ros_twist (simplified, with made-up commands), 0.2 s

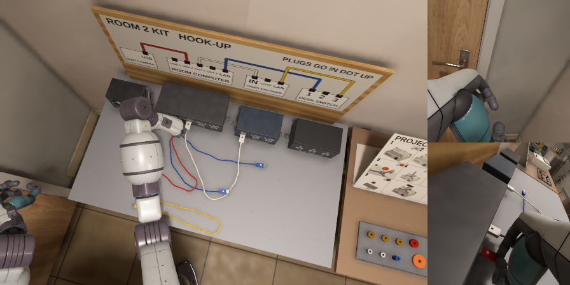R 660 -388 35, 9 5 -99, -67 -73 -10, 0, tips 23 48 134, 27 66 136, 9 56 79. L 606 106 275, 61 -39 -69, -53 -85 0, 14, tips 24 -34 134, 26 -82 136, 9 -55 93. Base. Camera 245 -382 1160, 25 -12 -96, -42 -91 0

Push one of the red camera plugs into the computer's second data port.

right_twist: {linear: {x: 0.000, y: 0.000, z: 0.000}, angular: {x: 0.00, y: 0.00, z: 0.00}}
right_gripper: {position: 0.000}
right_thumb: {thumb_x: 0.000, thumb_y: 0.000, thumb_z: 0.000}
right_index: {index_x: 0.000, index_y: 0.000, index_z: 0.000}
right_middle: {middle_x: 0.000, middle_y: 0.000, middle_z: 0.000}
left_twist: {linear: {x: 0.000, y: 0.000, z: 0.000}, angular: {x: 0.00, y: 0.00, z: 0.00}}
left_gripper: {position: 0.013}
left_thumb: {thumb_x: 0.000, thumb_y: 0.000, thumb_z: 0.000}
left_index: {index_x: 0.000, index_y: 0.000, index_z: 0.000}
left_middle: {middle_x: 0.000, middle_y: 0.000, middle_z: 0.000}
cmd_vel: {linear: {x: 0.000, y: 0.000}, angular: {z: 0.00}}
